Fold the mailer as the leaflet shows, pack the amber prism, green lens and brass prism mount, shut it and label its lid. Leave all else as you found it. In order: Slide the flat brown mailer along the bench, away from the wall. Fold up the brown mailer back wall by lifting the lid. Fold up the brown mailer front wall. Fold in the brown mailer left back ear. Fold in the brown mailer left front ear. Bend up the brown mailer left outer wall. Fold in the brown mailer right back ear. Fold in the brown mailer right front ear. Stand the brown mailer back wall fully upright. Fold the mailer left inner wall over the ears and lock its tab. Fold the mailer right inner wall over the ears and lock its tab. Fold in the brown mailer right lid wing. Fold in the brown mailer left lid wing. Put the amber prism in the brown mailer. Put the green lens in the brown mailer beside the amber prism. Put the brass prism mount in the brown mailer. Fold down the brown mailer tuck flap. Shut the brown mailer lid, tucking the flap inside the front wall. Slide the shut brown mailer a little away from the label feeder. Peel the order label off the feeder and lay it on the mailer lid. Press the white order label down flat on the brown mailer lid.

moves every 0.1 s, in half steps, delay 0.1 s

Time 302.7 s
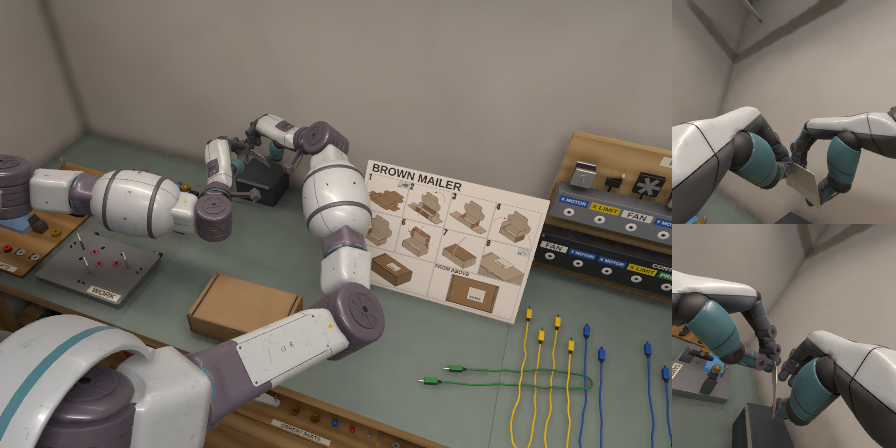C542 R455700540460583539440444557030t521533653i530583654m506583655e508693399 L446695531533539586549571449000t520447652i528436655m506441653e328679471

hold
hold
hold
B498499500
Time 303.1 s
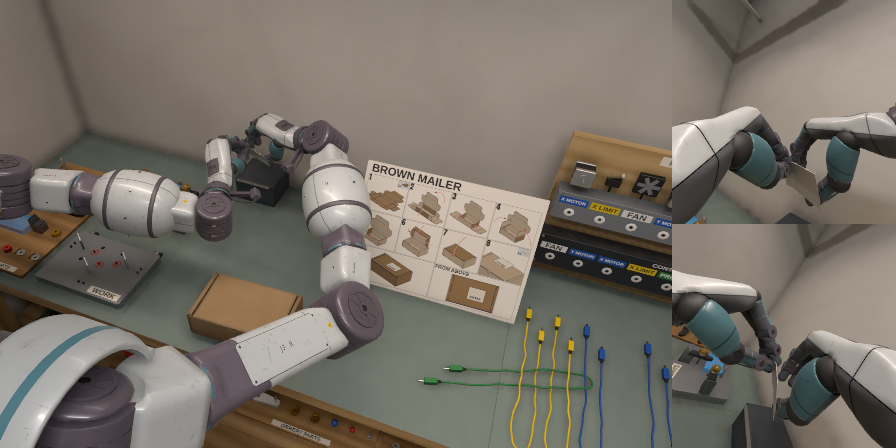C542 R454700541460583539440444557030t521533653i530583654m506583655e508693399 L446695531533539586549571449000t520447652i528436655m506441653e328678471

B493495501
B485490503
B476485505
R502494492501500502500 B468481506
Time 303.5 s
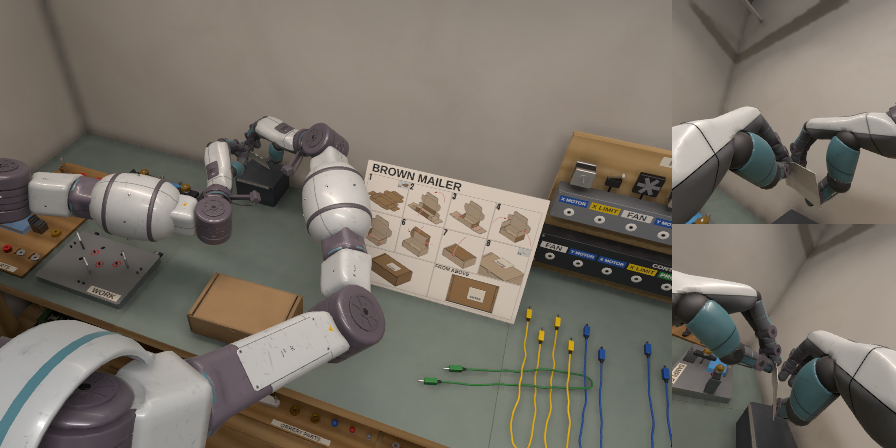C542 R454701536460583538439445557030t521533653i530583654m506583655e509693394 L446696526533539586549571449000t520447652i528436655m506441653e328678464

B462476507
B456472508
B450468509
B446466509
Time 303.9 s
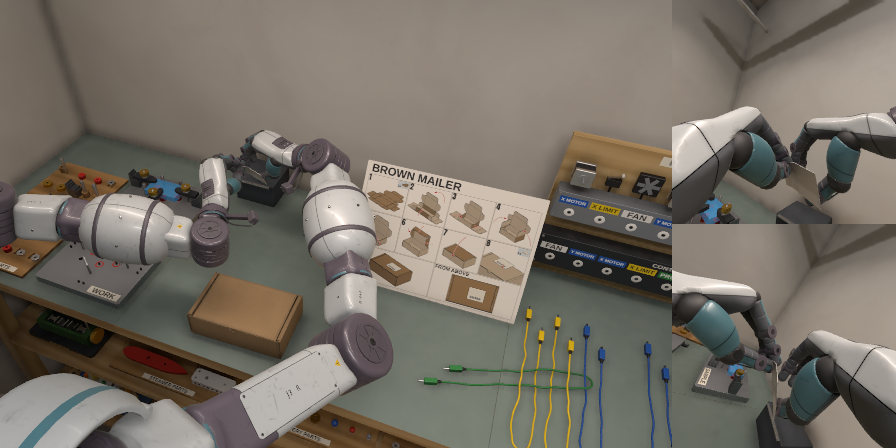C542 R454700516458583537438444555030t521533653i530583654m506583655e512693376 L446695506531539587550571450000t520447652i528436655m506441653e330678442

B443464510
Lt505483494i500518492 B441463511
B440462511
B441462511
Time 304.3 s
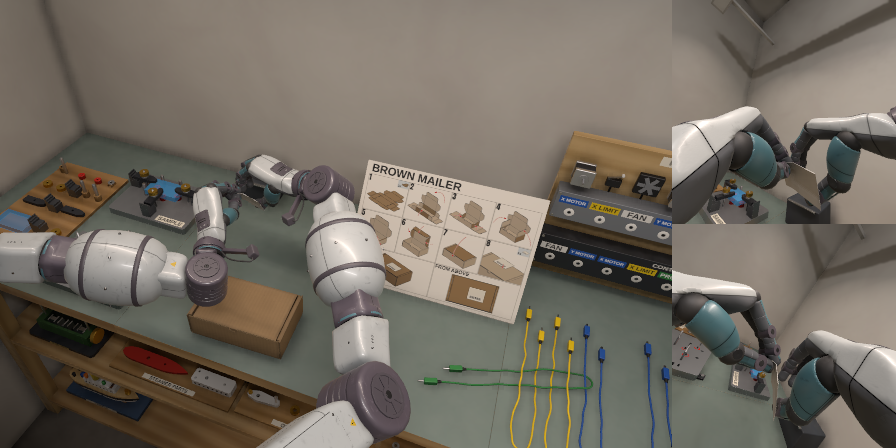C542 R455700489457583536436444553030t521533653i530583654m506583655e517693352 L447695479528539588552571452000t519448652i525436654m506441652e333678412

B442463511
B445465510
B448467509
B453470509
